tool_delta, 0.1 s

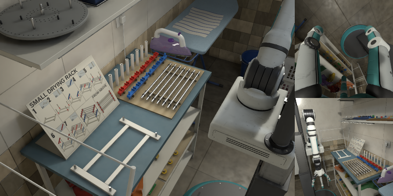R 581 1037 1105, -1 100 1, -50 0 -86, 158, tips 0 -90 147, 85 -28 147, 53 73 147, -53 73 147, -85 -28 147. Base. Camera 1921, 0 67 75, 100 0 0

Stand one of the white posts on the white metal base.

R500501520500500500500 B500500500
